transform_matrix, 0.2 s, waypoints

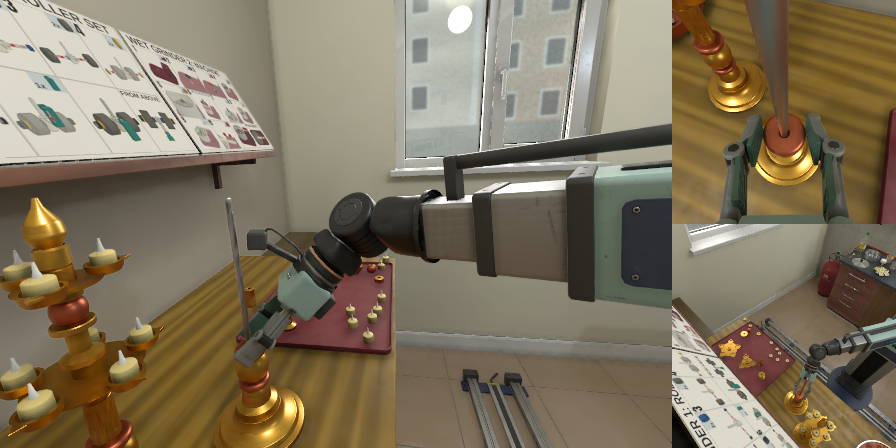R 675 -221 143, 70 26 -67, 35 -94 0, 44. Camera 474 121 403, 19 -95 -25, -98 -18 -6
matrix: 0.629 0.346 0.696 0.675 0.234 -0.938 0.255 -0.221 0.742 0.002 -0.671 0.143; gripper: 0.044

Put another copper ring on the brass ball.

gripper: 0.059
